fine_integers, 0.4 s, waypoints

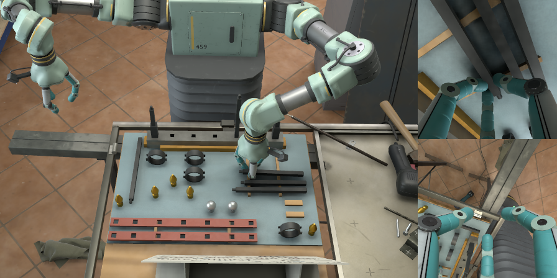R 376 -424 245, 0 0 -100, -99 10 0, 46, tips 0 -31 147, 27 16 147, -26 15 147. L 445 116 47, 0 -1 -100, 100 2 0, 10, tips 0 17 145, 3 -6 143, -14 -8 146. Base. Camera 1276 21 1186, -64 -2 -77, -4 100 0
37612,-42438,24522,-21023,23326,43,4591,0,-3128,14672,2683,1560,14679,-2648,1525,14658,44495,11584,4703,21879,22418,-44,1045,0,1722,14513,344,-574,14324,-1383,-758,14641,0,0,0

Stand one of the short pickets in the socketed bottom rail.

37638,-42421,24537,-21057,23312,42,4598,0,-3209,14682,2642,1594,14686,-2639,1597,14686,44557,11980,5494,21940,22472,-40,1694,0,-708,13065,-1395,1304,12655,1915,1092,11969,-2,-7,-4
